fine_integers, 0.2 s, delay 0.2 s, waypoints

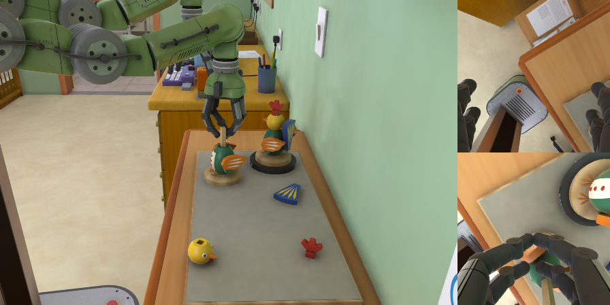R 492 36 110, -1 1 -100, 85 -53 -1, 0, tips 18 -6 146, 18 6 147, -18 9 145, -18 -13 145. L 442 294 194, 0 0 -100, 74 -67 0, 126, tips 18 74 147, 18 -74 147, -18 -74 147, -18 74 147. Base. Camera 341 -873 492, 16 89 -43, 99 -17 1
49190,3642,10953,-27437,-15143,24,0,1837,-634,14621,1842,642,14672,-1842,886,14478,-1842,-1282,14500,44177,29399,19383,-28704,-12764,30,12610,1842,7400,14657,1842,-7407,14654,-1842,-7408,14654,-1842,7408,14654,0,0,0

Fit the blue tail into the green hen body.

50819,1330,15953,-29934,-9289,17,7290,1837,-4479,14681,1842,4611,14669,-1842,4339,14670,-1842,-4410,14693,44244,29418,19308,-28740,-12786,11,12610,1842,7400,14657,1842,-7408,14653,-1842,-7408,14653,-1842,7408,14653,23,-13,0
